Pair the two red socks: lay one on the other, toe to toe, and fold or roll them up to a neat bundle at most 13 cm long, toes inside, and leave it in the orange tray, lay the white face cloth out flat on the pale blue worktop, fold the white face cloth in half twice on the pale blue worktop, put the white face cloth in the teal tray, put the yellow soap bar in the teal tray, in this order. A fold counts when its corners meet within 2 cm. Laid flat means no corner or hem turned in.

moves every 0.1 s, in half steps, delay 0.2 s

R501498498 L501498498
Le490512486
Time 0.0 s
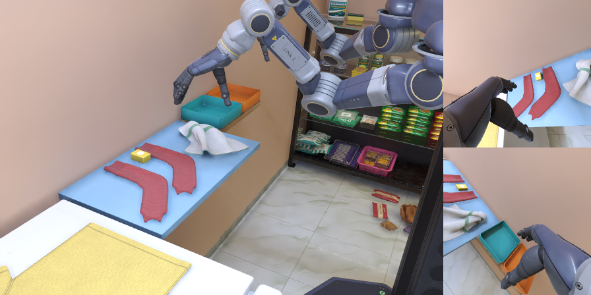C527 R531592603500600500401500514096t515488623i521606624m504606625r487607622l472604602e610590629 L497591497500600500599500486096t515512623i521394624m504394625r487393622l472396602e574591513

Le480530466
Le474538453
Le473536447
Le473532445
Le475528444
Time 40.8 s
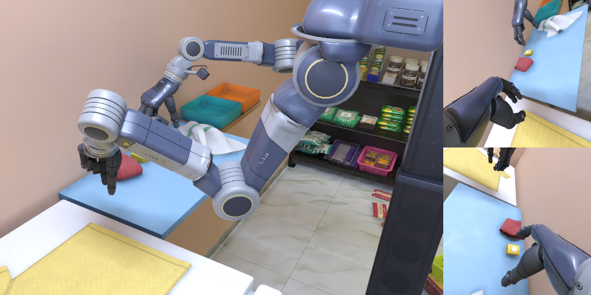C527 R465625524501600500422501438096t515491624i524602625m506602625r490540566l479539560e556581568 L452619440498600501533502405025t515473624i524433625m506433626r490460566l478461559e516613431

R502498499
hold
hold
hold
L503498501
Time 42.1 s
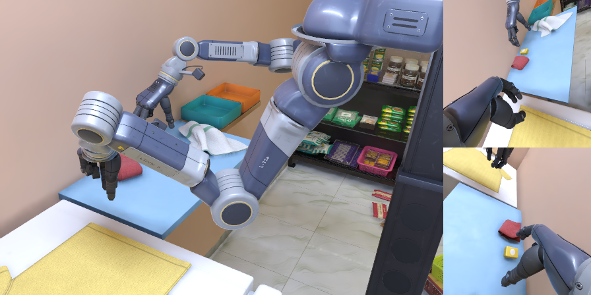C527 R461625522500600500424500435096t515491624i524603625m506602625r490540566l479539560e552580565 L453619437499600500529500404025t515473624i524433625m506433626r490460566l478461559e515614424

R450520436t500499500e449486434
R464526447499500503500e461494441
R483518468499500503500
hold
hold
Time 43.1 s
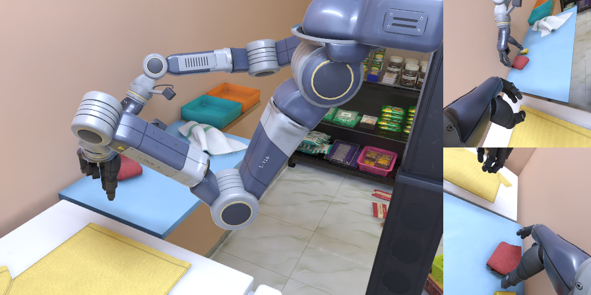C527 R444632502498600497427496431096t515488623i524605624m506605625r490540566l479539560e537578546 L452619437500600500529500404025t515473624i524433625m506433626r490460566l478461559e515614424

R504546503
R503538501
R504530500
R504516500
hold
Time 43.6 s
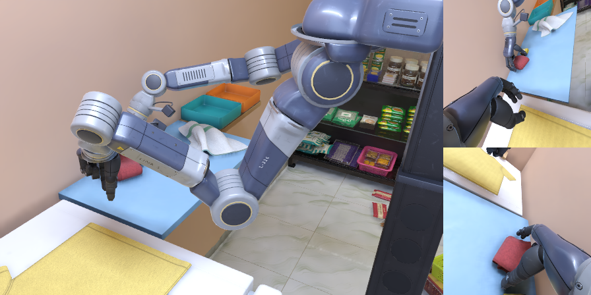C527 R444644502498600497427497431096t515489623i524605624m506605625r490540566l479539560e537582541 L452619437500600500529500404025t515473624i524433625m506433626r490460566l478461559e515614424

hold
Rt500508501i500493501m500496500
Rt500516501i500486501m500488500
Ri500486500m500488500
Rt500515501i500489500m500488500
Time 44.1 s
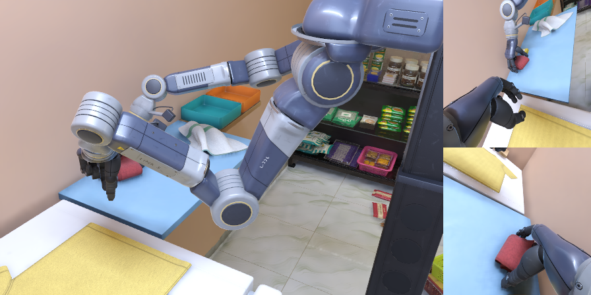C527 R444647502498600497427497431096t515489623i524604625m506605625r490540566l479539560e537583540 L452619437500600500529500404025t515473624i524433625m506433626r490460566l478461559e515614424

Rt500514500i500489500m500488500
Rt500515500i500487500m500488500
R502502499t500515500i500488500m500488500
Rt500514500i500488500m500488500
Rt500512500i500488500m500488500
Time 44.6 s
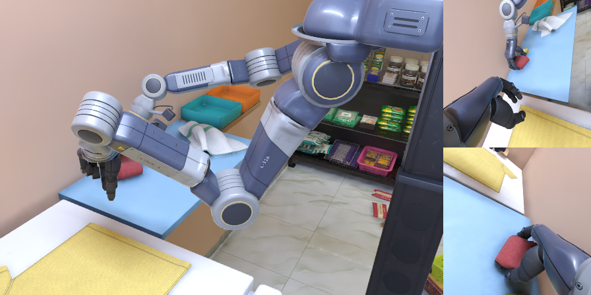C527 R444646502498600498427497431064t515505624i524582626m506585625r490540566l479539560e537582540 L452619437500600500529500404025t515473624i524433625m506433626r490460566l478461559e515614424

Rt500511500i500494500m500488500
Rt501511500i500494500m500495500
Rt501511500m500495500
Rt501512500
Rt501503499i499498499
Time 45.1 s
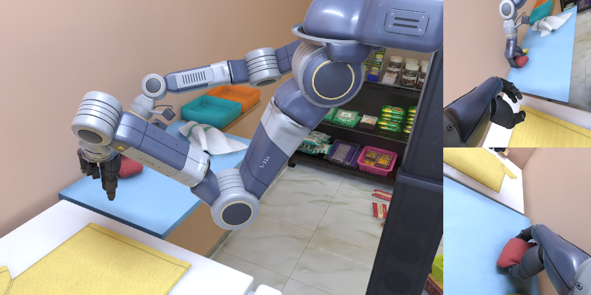C527 R444646502498600498427497431037t514516625i524568626m506569626r490540566l479539560e537582540 L453619437500600500529500404025t515473624i524433625m506433626r490460566l478461559e515614424

Rt501508499i499494499m500495499r500500499l500500499
Rt501512498i499492499m500493498r500500497l500500497
Rt501513498i499492499m500493498l501500497
Rt501512498m500495498r500500497
Rt501509498i500495499m500495499r500500497l501501497
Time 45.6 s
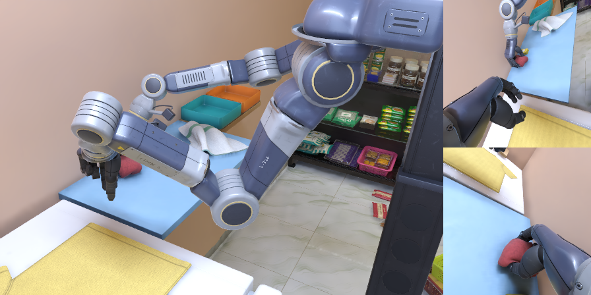C527 R444646502498600498427497431023t515523624i523560625m506562625r490540564l479539558e537582540 L452619437500600500529500404025t515473624i524433625m506433626r490460566l478461559e515614424

Rt500506499i500497499m500497499
Rt500504500i500498500m500498501r500500497
Rt500502500r500500497l500500498
Rt500501500r500501498l500501498
Ri500498500r500502499l500501500
Rt500501500r500501501l500500501
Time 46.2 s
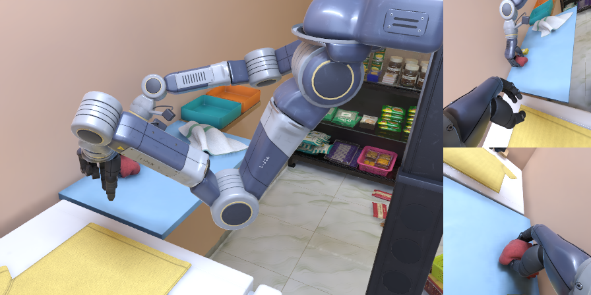C527 R444646502498600498427497431016t515528624i523558625m506558625r490540560l479540554e537582540 L452619437500600500529500404025t515473624i524433625m506433626r490460566l478461559e515614424

Rt500501500r500500503l500499502
Ri500499500l500499503
Rr500500503
Rt500500501l500500502
Rr500500502
Rl500500501
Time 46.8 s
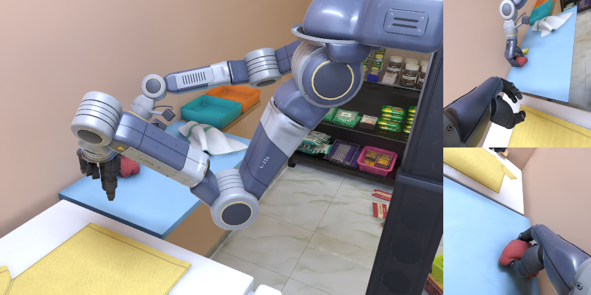C527 R444646502497600497427496431016t515527624i523557625m506558625r490541562l479540557e537583540 L452619437500600500529500404025t515473624i524433625m506433626r490460566l478461559e515614424

Rt500501500i500498500
Rm500498500
Rr500500501l501500501
hold
Rt500502500i500498499
hold
hold
Ri500498500
hold
hold
Rm500498500
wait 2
Ri499497499
R505494502
R505468502
R506442503m500498499
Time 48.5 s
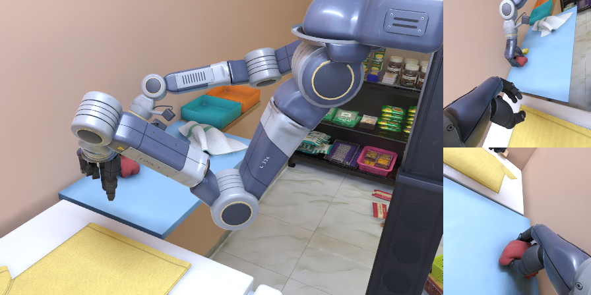C527 R444646502497600497427496431015t515527625i524556626m507557626r491541565l479540558e537582540 L452619437500600500529500404025t515473624i524433625m506433626r490460566l478461559e515614424

R512434505500506500500t500503499e506478536
R521440509500514500500e513482545
R535450515501524497500
R544458519501530497500
R548462522501534497500
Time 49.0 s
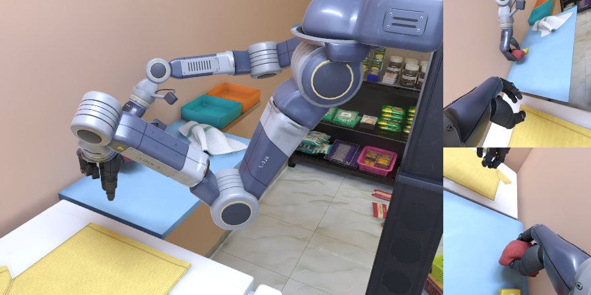C527 R446633503497600498424496435015t515527625i524555626m507557625r491541565l479540558e539579549 L452619437500600500529500404025t515473624i524433625m506433626r490460566l478461559e515614424

R550462521501534497500
R550460521501534497500
R541466517501530497500t501503500
R523484508501516497500
hold
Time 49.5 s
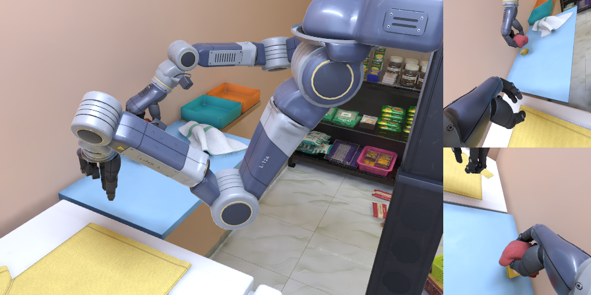C527 R459622509499600499408499462014t514527624i524555626m507556625r491541565l479540558e549578562 L452619437500600500529500404025t515473624i524433625m506433626r490460566l478461559e515614424

hold
R500498500
hold
hold
hold
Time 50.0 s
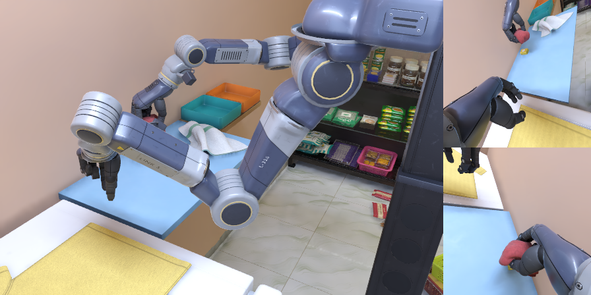C527 R461620510500600500405500468014t514527625i524555626m507556625r491541565l479540558e550578564 L452619437500600500529500404025t515473624i524433625m506433626r490460566l478461559e515614424

B500498500
B500488500
B501473500
B502459499
B502451498
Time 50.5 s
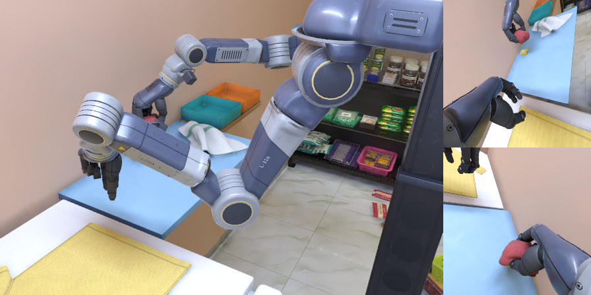C527 R462620512500600501405500468014t514527625i524555626m507556625r491541565l479540558e551578566 L453620439500600501529501404025t515473624i524433625m506433626r490460566l478461559e516614426

B501450498
B501456499
B501468500
B501484500
hold
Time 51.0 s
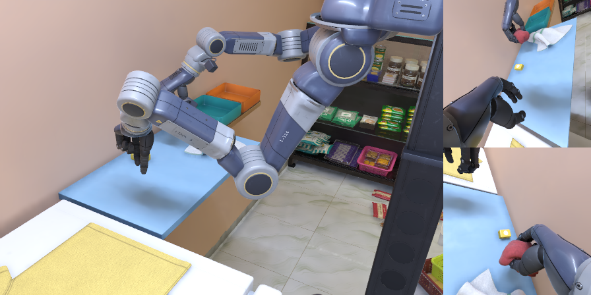C527 R474620538500600499405499469014t514527625i524555626m507556625r491541565l479540558e562578588 L465619465499600499529500404025t515473624i524433625m506433626r490460566l478461559e527614449

hold
hold
hold
hold
hold
